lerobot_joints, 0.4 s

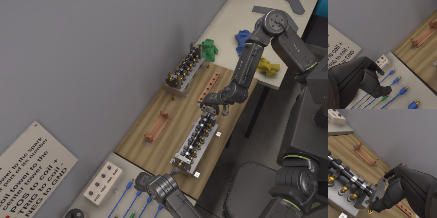R joints 127 20 -119 125 73 -69 111, 446 -26 172, 0 -1 -100, 100 -7 0, 45, tips 13 1 105, 13 80 106, 6 38 53, -8 36 47, -18 35 43. L joints 128 79 -120 103 86 -60 20, 523 400 210, 1 0 -100, -100 10 -1, 20, tips 13 -17 104, 13 -62 105, 6 -36 62, -9 -34 56, -18 -33 50. Torso joints 696. Base. Camera 275 560 1108, 33 -45 -83, -88 -46 -10
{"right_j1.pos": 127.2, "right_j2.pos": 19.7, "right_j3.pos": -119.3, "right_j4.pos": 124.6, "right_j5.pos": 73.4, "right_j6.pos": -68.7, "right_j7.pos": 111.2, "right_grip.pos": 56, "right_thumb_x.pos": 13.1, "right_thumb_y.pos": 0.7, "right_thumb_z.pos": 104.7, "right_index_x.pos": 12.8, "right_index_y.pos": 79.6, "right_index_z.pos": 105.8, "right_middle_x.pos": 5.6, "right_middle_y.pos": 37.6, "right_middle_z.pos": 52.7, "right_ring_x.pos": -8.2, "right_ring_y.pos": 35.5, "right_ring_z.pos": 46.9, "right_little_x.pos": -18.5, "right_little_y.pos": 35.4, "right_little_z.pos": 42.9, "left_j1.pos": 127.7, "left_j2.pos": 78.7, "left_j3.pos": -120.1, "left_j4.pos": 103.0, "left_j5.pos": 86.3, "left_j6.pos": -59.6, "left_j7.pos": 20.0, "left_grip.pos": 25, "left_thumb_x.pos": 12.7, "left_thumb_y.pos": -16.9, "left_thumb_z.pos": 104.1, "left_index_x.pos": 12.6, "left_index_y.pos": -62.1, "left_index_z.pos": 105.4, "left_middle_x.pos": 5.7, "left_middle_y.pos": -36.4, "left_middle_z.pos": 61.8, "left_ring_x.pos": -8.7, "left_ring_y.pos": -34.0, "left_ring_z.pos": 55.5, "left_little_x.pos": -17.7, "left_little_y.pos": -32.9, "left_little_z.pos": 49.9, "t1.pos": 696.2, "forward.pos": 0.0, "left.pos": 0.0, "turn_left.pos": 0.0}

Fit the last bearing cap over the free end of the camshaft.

{"right_j1.pos": 127.4, "right_j2.pos": 18.1, "right_j3.pos": -121.4, "right_j4.pos": 124.7, "right_j5.pos": 72.4, "right_j6.pos": -67.6, "right_j7.pos": 113.6, "right_grip.pos": 37, "right_thumb_x.pos": 14.0, "right_thumb_y.pos": 23.0, "right_thumb_z.pos": 104.3, "right_index_x.pos": 13.8, "right_index_y.pos": 58.0, "right_index_z.pos": 106.2, "right_middle_x.pos": 5.7, "right_middle_y.pos": 37.6, "right_middle_z.pos": 52.6, "right_ring_x.pos": -8.3, "right_ring_y.pos": 35.2, "right_ring_z.pos": 47.2, "right_little_x.pos": -18.2, "right_little_y.pos": 35.4, "right_little_z.pos": 43.0, "left_j1.pos": 127.7, "left_j2.pos": 78.7, "left_j3.pos": -120.1, "left_j4.pos": 103.0, "left_j5.pos": 86.3, "left_j6.pos": -59.6, "left_j7.pos": 20.0, "left_grip.pos": 25, "left_thumb_x.pos": 12.8, "left_thumb_y.pos": -16.2, "left_thumb_z.pos": 104.1, "left_index_x.pos": 12.6, "left_index_y.pos": -62.2, "left_index_z.pos": 105.4, "left_middle_x.pos": 5.6, "left_middle_y.pos": -37.1, "left_middle_z.pos": 61.4, "left_ring_x.pos": -8.8, "left_ring_y.pos": -34.0, "left_ring_z.pos": 55.4, "left_little_x.pos": -17.5, "left_little_y.pos": -32.5, "left_little_z.pos": 50.1, "t1.pos": 696.4, "forward.pos": 0.0, "left.pos": 0.0, "turn_left.pos": 0.0}
